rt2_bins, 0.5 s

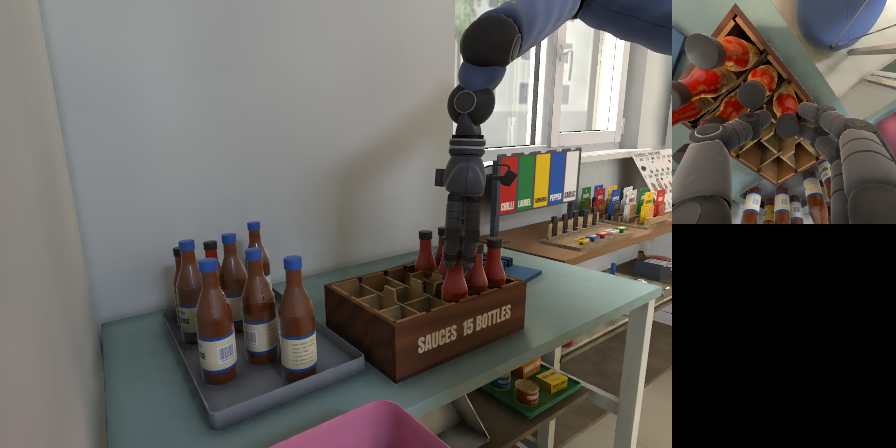R 538 -95 173, 4 6 -100, -50 86 3, 33, tips 0 -28 176, 15 27 178, -15 27 178. Base. Camera 206 560 387, 68 -70 -21, -72 -69 -4

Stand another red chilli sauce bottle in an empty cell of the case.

0 128 128 187 119 134 128 194 128 126 128 128 129 128 128 130 128 128 128 128
